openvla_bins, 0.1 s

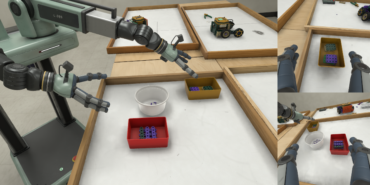R -115 -7 619, 93 15 34, 16 67 -72, 126, tips 0 -75 146, 12 74 147, -12 74 147. L 221 -112 821, 83 45 33, 1 58 -82, 126, tips 0 75 145, 12 -74 146, -12 -74 147. Camera 524, -8 -81 -58

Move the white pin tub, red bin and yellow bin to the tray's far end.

138 128 142 124 132 126 255 128 128 128 128 128 128 128 128 128 125 111 135 129 126 128 255 128 128 128 128 128 128 128 128 128
